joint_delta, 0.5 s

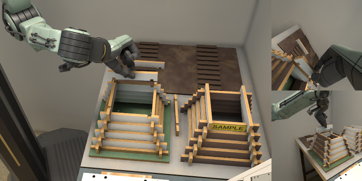R joints 69 -4 116 55 -109 -117, 358 -248 220, 47 -19 -86, 51 85 10, 0, tips 20 45 148, 22 68 150, 8 54 76, -14 52 67. Torso joints 835. Base. Camera 160 -864 818, 22 65 -73, 94 -34 -2

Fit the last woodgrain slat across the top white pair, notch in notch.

R494492503483514499501t501507498i501493498m500499500r500499500 B500500500
